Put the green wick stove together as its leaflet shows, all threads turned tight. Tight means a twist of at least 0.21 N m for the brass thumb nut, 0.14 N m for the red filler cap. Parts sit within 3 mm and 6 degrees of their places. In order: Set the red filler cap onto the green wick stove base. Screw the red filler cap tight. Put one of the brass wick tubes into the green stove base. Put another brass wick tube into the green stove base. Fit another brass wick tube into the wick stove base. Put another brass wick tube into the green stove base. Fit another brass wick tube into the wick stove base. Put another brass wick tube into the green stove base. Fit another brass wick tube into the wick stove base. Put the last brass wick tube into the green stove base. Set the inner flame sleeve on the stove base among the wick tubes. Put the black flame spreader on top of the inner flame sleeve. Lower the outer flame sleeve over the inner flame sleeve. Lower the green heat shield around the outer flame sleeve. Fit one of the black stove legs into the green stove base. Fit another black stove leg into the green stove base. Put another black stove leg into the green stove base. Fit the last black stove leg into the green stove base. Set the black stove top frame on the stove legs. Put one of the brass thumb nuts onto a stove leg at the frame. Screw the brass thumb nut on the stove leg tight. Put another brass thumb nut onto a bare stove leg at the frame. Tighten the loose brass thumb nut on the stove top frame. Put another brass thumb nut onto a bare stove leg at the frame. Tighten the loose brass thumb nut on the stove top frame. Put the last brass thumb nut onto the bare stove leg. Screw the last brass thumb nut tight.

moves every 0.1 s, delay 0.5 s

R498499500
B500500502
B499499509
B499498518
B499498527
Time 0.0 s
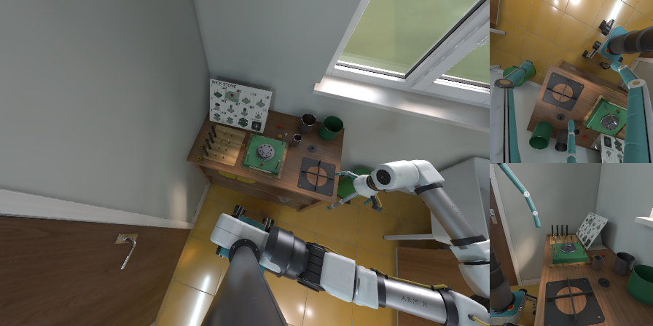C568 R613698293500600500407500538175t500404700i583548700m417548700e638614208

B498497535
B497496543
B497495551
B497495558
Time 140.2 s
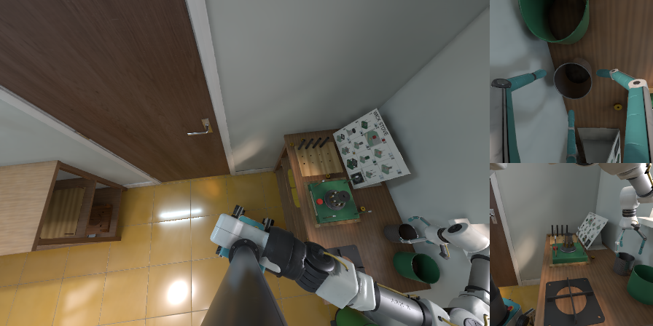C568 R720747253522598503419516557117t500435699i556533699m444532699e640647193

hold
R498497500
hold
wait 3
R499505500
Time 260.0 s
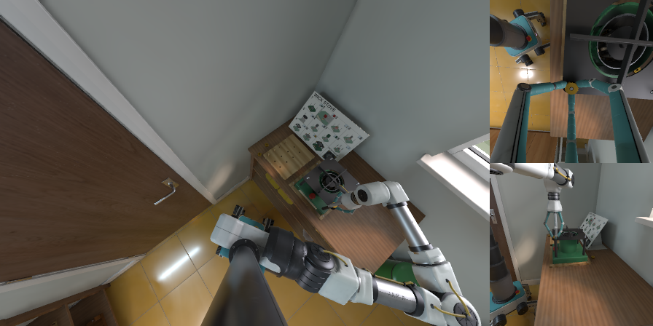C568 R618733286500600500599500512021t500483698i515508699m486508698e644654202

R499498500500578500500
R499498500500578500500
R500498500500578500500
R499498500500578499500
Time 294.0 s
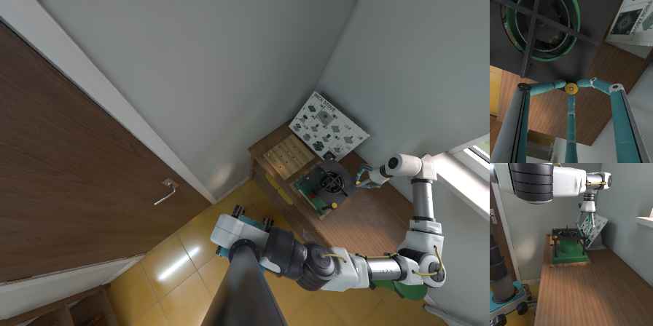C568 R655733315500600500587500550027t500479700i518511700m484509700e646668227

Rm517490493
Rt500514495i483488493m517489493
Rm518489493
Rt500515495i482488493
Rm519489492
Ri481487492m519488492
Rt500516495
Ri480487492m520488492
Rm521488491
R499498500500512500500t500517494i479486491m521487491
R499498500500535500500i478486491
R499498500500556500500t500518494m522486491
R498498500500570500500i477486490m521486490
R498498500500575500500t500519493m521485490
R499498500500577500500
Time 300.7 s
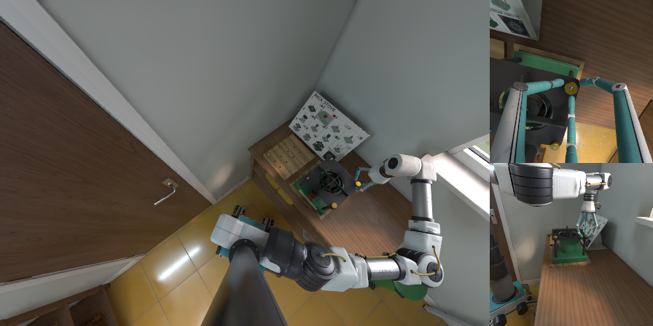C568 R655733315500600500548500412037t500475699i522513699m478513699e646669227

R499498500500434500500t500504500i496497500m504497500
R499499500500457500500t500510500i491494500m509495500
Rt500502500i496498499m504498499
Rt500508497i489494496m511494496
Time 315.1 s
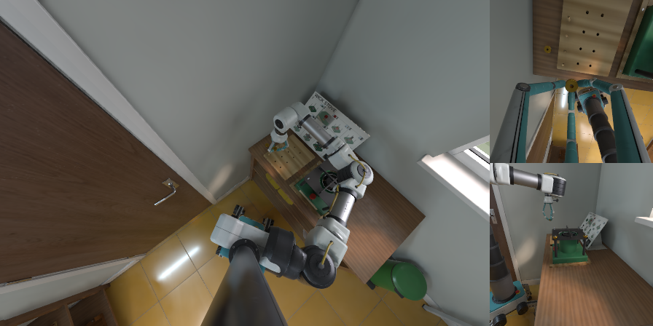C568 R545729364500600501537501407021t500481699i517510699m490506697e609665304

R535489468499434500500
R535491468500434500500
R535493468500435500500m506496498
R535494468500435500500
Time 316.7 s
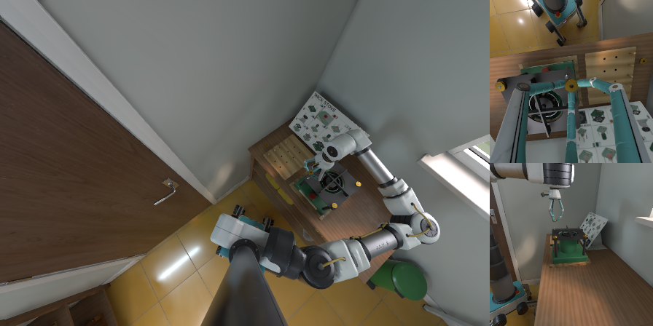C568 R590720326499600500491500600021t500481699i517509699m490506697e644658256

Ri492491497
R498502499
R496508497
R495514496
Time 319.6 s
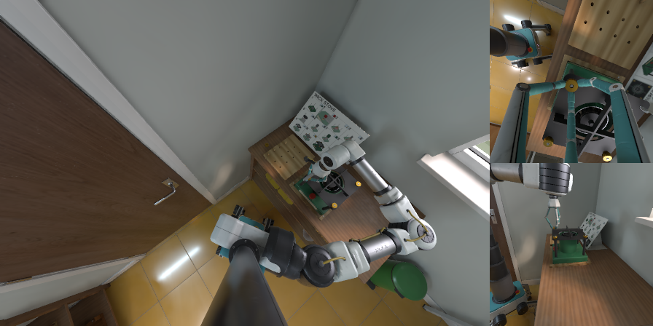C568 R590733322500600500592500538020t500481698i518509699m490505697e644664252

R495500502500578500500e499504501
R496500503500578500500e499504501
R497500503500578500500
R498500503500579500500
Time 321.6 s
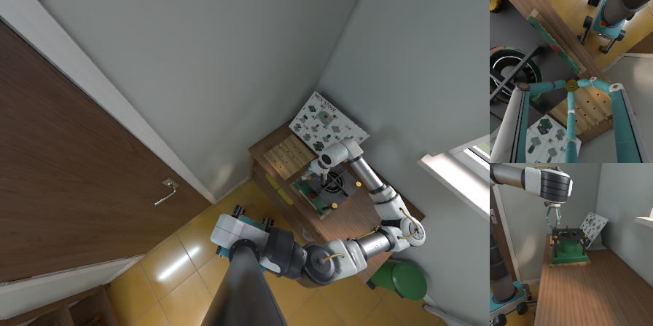C568 R590733324500600500421500562022t500480698i519510699m490506697e643670254

Ri501501500m494504501
Rt500499500m493504501
R498499500500496500500t500498501m494504502
R498499499500476500500m496502501
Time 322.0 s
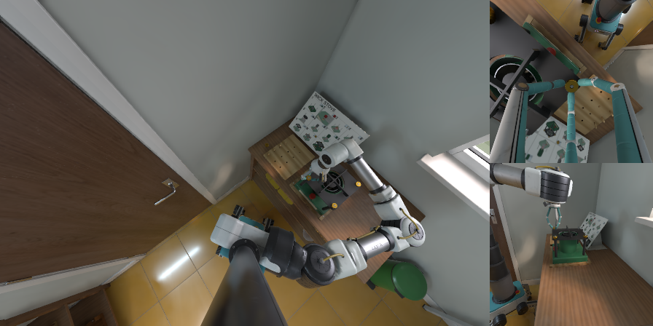C568 R590733324500600500424500565027t500478698i520511699m487507697e643670254

R498499498500454500500
R498498497500436500500m499501500
R498499496500428500500i501501500
R498499496500425500500
R498499497500423500500e503493495
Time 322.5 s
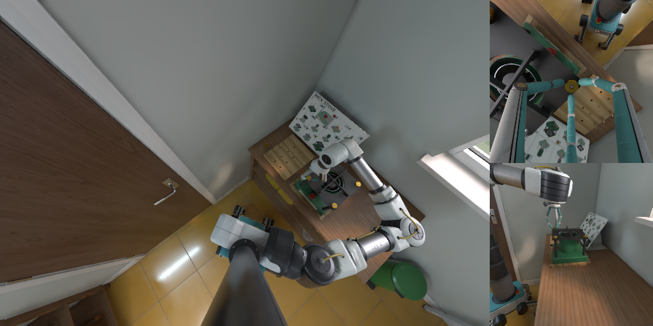C568 R590733324500600500423500564035t500476699i521512699m480511699e643670254

R498499498500423500500
R498498499501423500500
R498499499501423500500
R499499499501423500500
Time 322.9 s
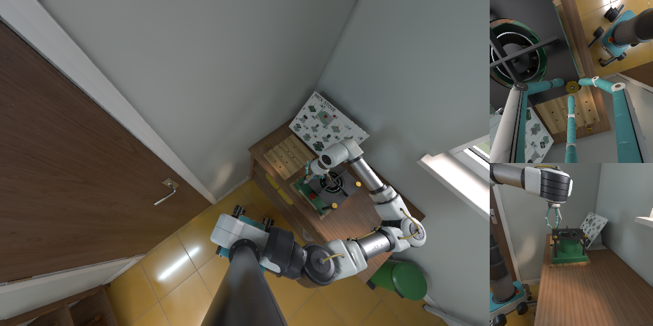C568 R590733324500600500401500511037t500475699i522512699m478512699e643669254

R499499499500423500500
R499499500500423499500
R498499500500423499500e502493498
R498499500500423500500
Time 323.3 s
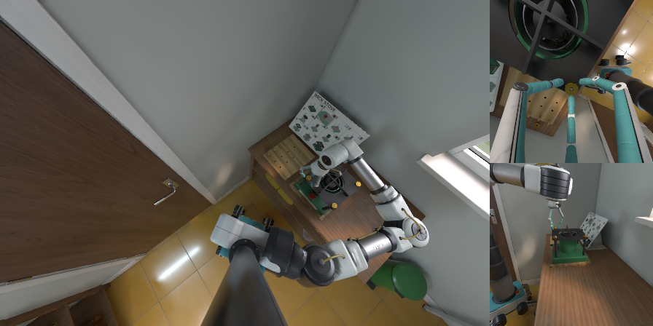C568 R589733323500600500433500426038t500475699i522513699m478512699e644667253

R498498499500423500500
R499498499500423500500
R499499499500423500500
R499499499500423500500
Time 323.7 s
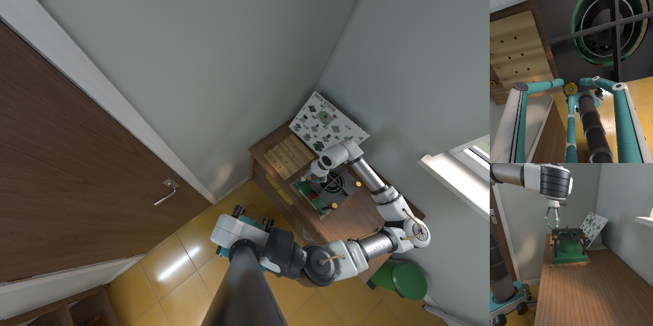C568 R589733323500600500500500400038t500475699i522513699m478512699e644667253

R498499500500424500500
R498499500500424500500
R498499500500423500500e502495496
R499499499500423500500
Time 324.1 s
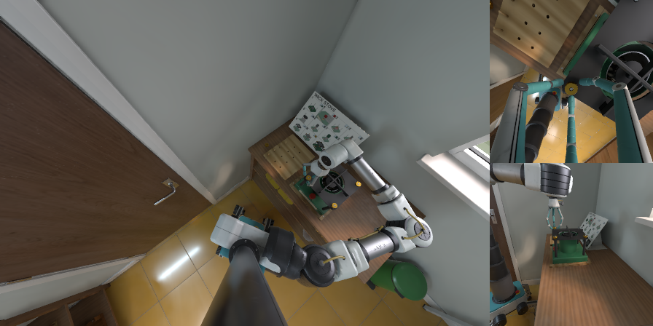C568 R589733323500600500582500442038t500475699i522513699m478512699e644665254

R499498499500423500500
R499498499500427500500t500503500i498499500m502499500
R498499500500447500500t500508500i493496500m506496500
R498499500500469500500t500502500i499499500m501500500
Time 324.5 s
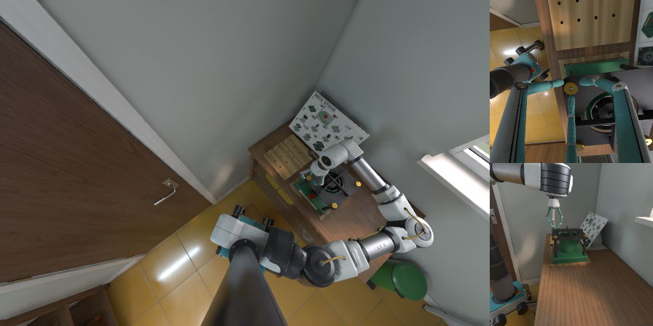C568 R589733323500600500599500512038t500475699i522513699m478512699e644664254

Rt500506498i493496498m507496498
R499499499t500513496i485492495m515491495
Rt500519493i477487491m523486491
Rt500516495i483490494m518489493
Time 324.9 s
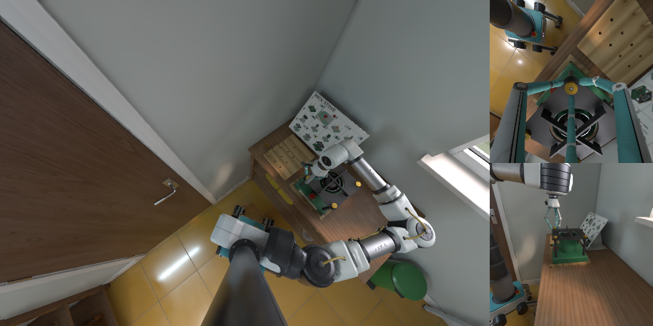C568 R589733323500600500557500582037t500476699i522513699m479512699e644663253

Ri482490493
Rm518490493
Ri481489493
hold
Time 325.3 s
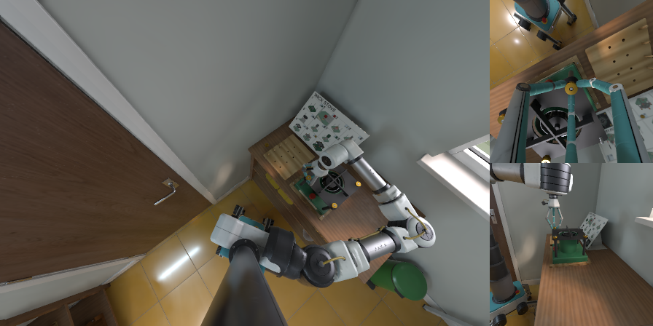C568 R589733323500600500533500594023t500482699i515509698m485509698e644663254

Rt500516495i480488492m519489492
Rm520488492
Ri479488492
Rt500517495
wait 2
R498499500500524500500
R498499500500547500500
R498499500500566500500e500502498
R499499500500573500500
R499499500500576500500
R499499500500576500500
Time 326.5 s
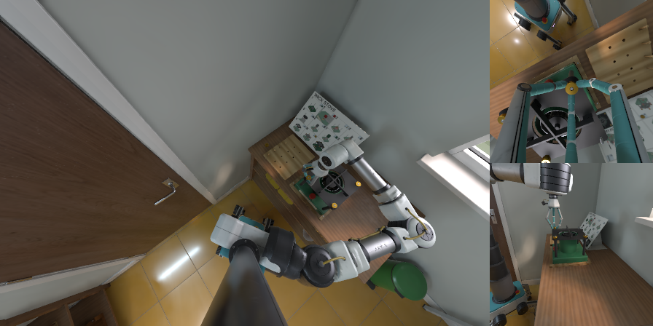C568 R589733323500600500534500594021t500483698i515508698m486508698e644663253

R499499500500577500500e501501496
R499499500500577500500
R499499500500577500500
R499499500500577500500
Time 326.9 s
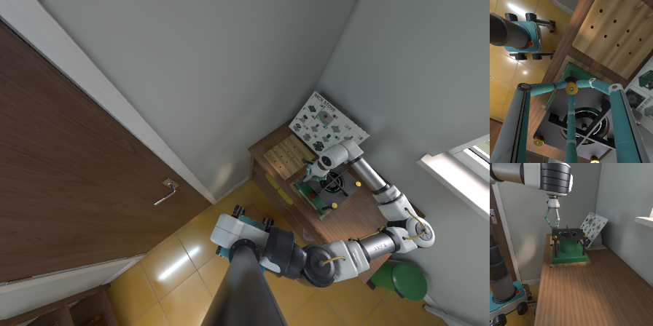C568 R589733323500600500586500552021t500483698i515508698m486508698e644664254

R499499500500577500500
R499499500500577500500
R499499500500577500500t500517494m522489491e500501498
R499499500500577500500
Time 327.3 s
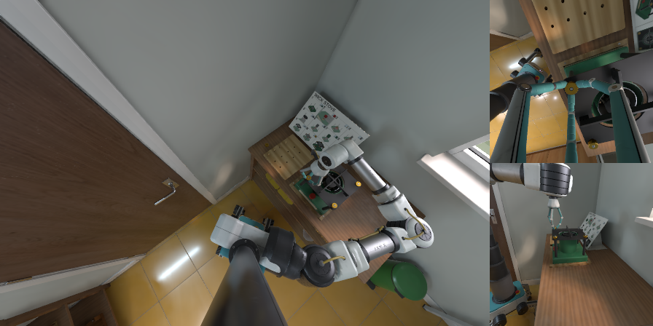C568 R589733323500600500592500461021t500483698i515508698m485508698e644665253

R499499499499577500500
R499499499499577500500
R499499499500577500500i479487491
R499499499500576499500
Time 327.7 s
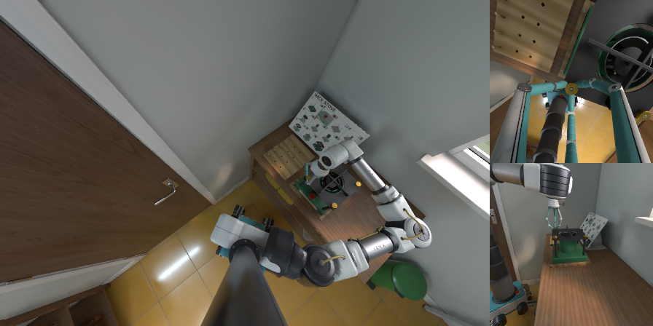C568 R589733323500600500541500409021t500483698i515509698m485508698e644666253

R499499499500576499500
R499499499500577500500e500502497
R499499499500577500500
R499499499500577500500
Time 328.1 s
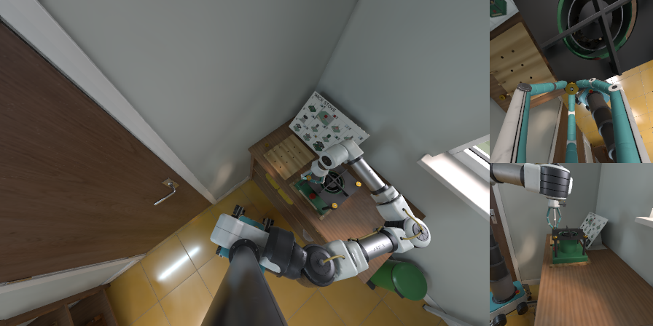C568 R589733323499600500459500409021t500483698i515509698m486509698e644667253

R498499499500577500500
R498499499500573500500t500512496i483490494m516490494
R498499499500553500500t500504499i494497498m505497498
R498499499500531500500t500499500i500501500m499500500
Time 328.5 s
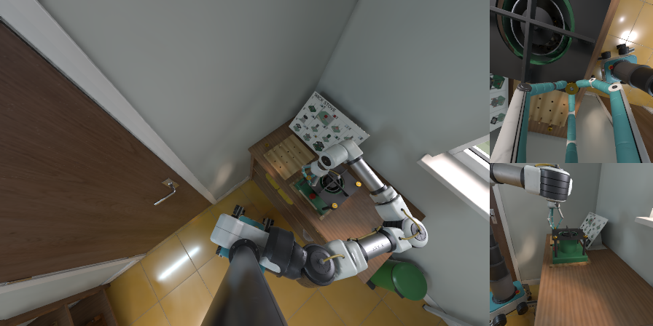C568 R590733323500600500405500470021t500484698i515508698m486509698e643669253

Rt500499500i501501500m499501500
Rt500499500i501501500m499501500
Rt500498500i502501500m499501500
Rt500497500i503502500m497501500
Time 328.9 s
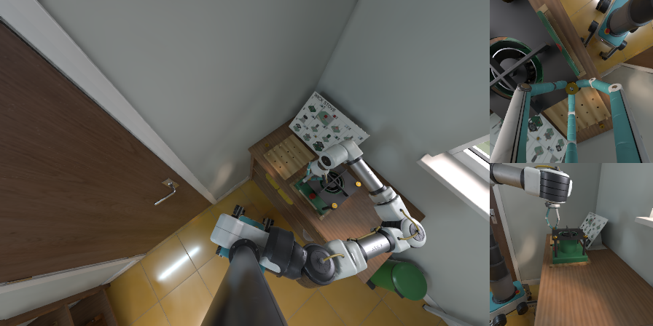C568 R589733323500600500416500555022t500483698i515509698m486509698e643670253

Ri502501500m498501500
Rt500497500i502501500m497501500
Ri502501501m497501501
R499498500500496500500t500498501
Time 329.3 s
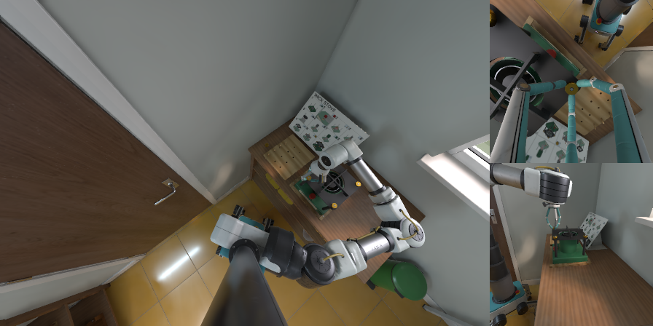C568 R589734323500600500423500564027t500480699i517510698m484511698e643671253

R499498500500476500500t500498501
R499498500500453500500i501501500m499500500
R498499499500435500500e503493496
R498499499500427500500
R498499499500424500500
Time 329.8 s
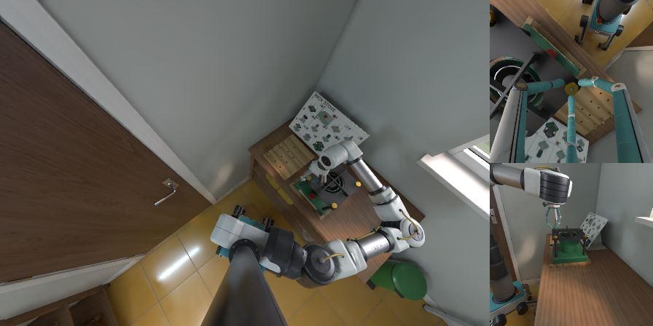C568 R589734323500600500423500564035t500476699i521512699m480512699e643671253

R498499499500423500500
R499499500500422500500
R499499500500422500500
R499499499501422500500
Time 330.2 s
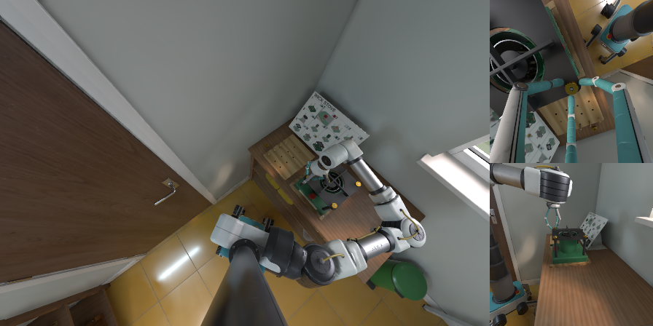C568 R589733323500600500400500510037t500475700i522513699m478512699e643669253

R498499499501422500500e501494497
R498499499501422500500
R498498500500422500500
R499499500500422500500
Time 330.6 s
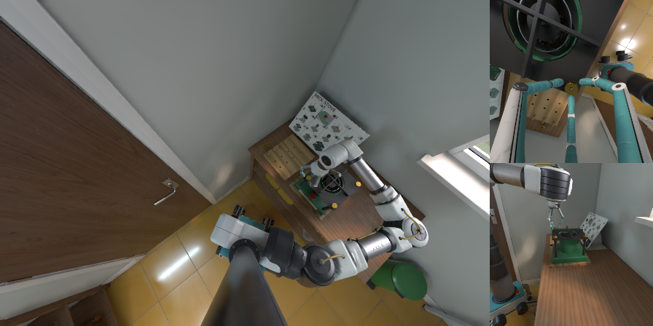C568 R589733323500600500420500440037t500475700i522513699m478512699e643668254

R499499500500423500500
R499499499500423500500
R499499499500423500500e503494495
R498499499500422500500
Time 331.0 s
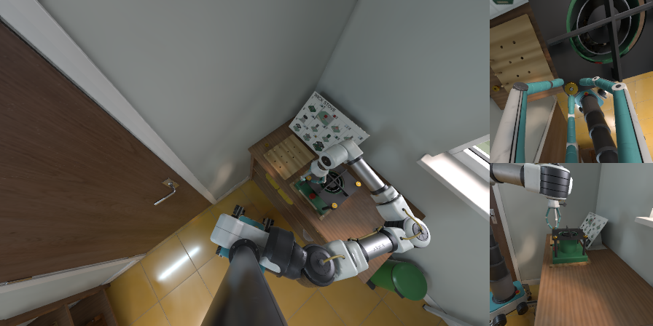C568 R589733323500600500504500400037t500475700i522513699m478512699e644667253

R498498499501422500500
R498498500501422500500
R499499499500422500500
R499499499500422500500
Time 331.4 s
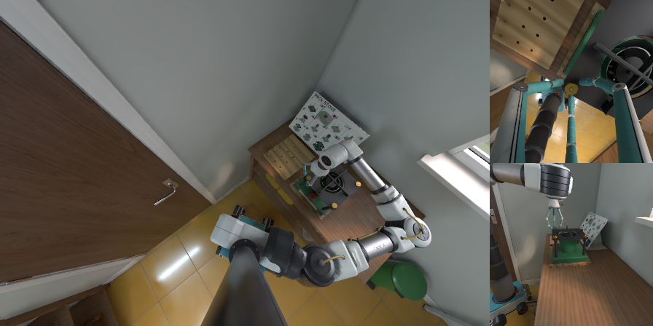C568 R589733323500600500571500429037t500475700i522513699m478512699e644666254

R499499499500422500500
R499499500500422500500e501494498
R499499500500426500500t500503500i498499500m502499500
R498498500500446500500t500508500i493496500m507496500
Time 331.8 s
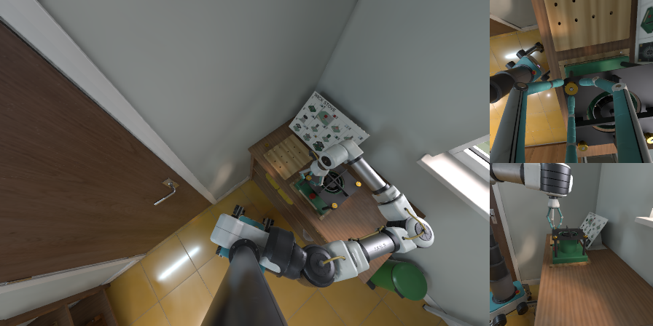C568 R589733323500600500598500518037t500475700i522513699m478512699e644664253

R498499499t500502500i498499500m502499500
Rt500508498i490494497m510494497
Rt500504500i497498500m503498500
Ri501501501m499501501
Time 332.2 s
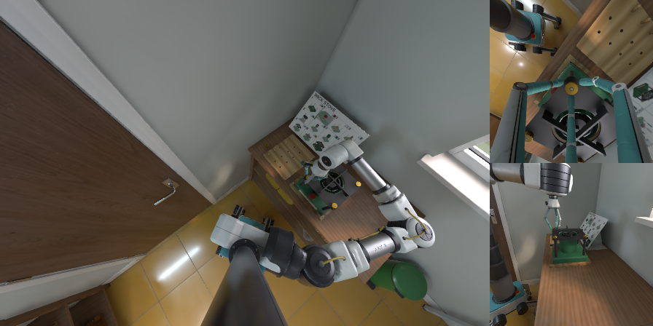C568 R589733323500600500560500580037t500475700i522513699m478512699e644664253

Rt500503499i494496498m506497498
Rt500510496i484490494m516491494
Rt500517493i476485490m524486490
Ri477486490
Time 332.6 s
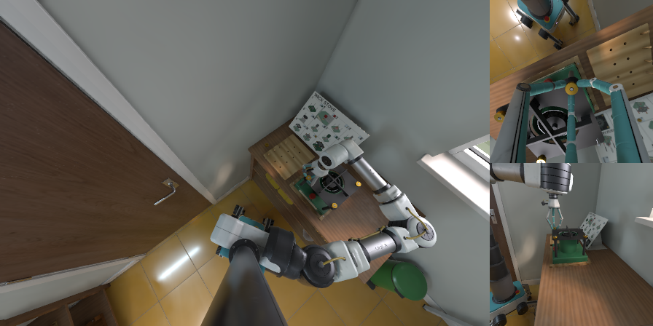C568 R589733323500600500527500596024t500482699i516510699m484509699e644663253

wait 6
R499498500500523500500
R499498500500547500500
R499499500500566500500
R498499500500574499500m520486490
R498499500500576499500
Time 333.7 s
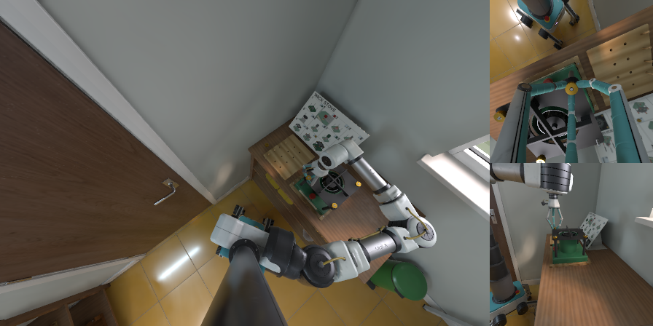C568 R589733323500600500527500596021t500484698i515509699m486509699e644663253

R498498500500577500500e501501496
R498498500500578500500
R498498499500578500500
R498499500500578500500
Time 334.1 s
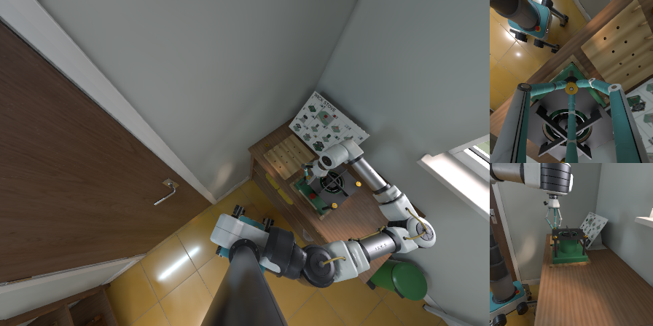C568 R589733323499600500569500572021t500483698i515508699m486509699e644664253

R499499500500578500500
R499498500500578500500i478488491m520485491
R499498500500578500500e501501496
R499499500500578499500
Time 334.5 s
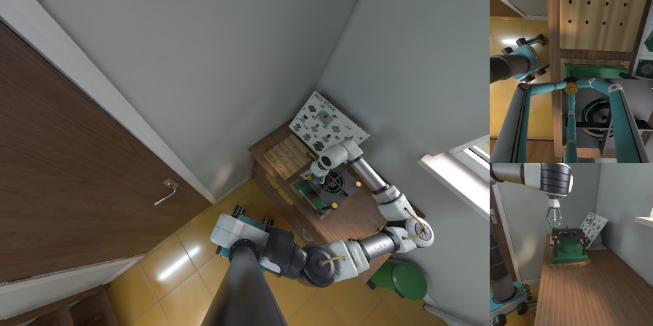C568 R589733323500600500600500507021t500483698i515508699m486509698e644664254

R499499500500578499500
R499499500500578500500
R499498500500577500500
R499498499500577500500
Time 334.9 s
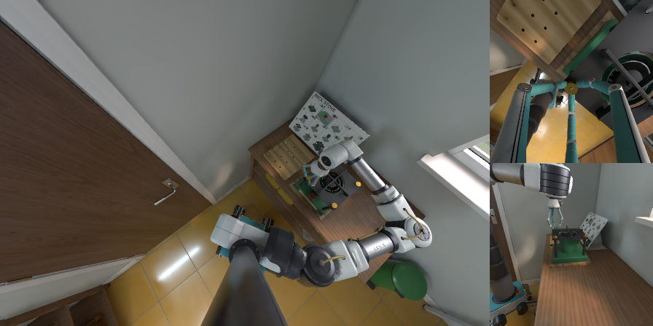C568 R589734323500600500571500429021t500483698i515509699m486509698e644666253

R499499499500578500500
R499499500500578500500e500502497
R499499499500578500500i479486491
R499498500500578500500
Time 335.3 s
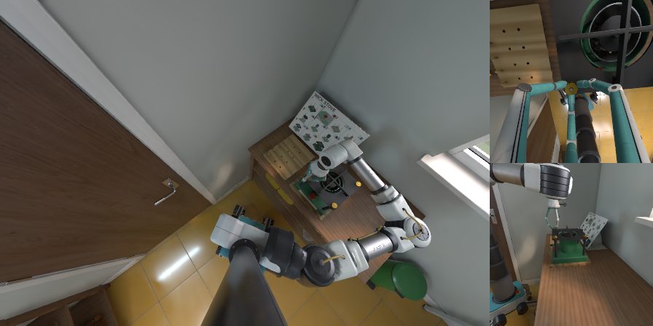C568 R589734323500600500482500402021t500484698i514509699m485508698e644667253

R499498500500578500500
R499498500500578500500
R499499499500574500500t500512496i484490493m516489493
R499499499500554500500t500504499i494497498m505496498
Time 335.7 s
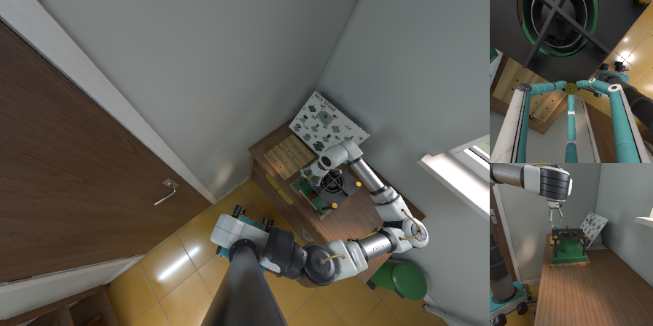C568 R589734323500600500414500449021t500484698i514509699m485508698e643668253

R499498499t500499500i500501500m499500500
Rt500499500i500501500e501497498
R498498499500504500500t500498500i501501500m498500500
Rt500498500i501501500m498500500
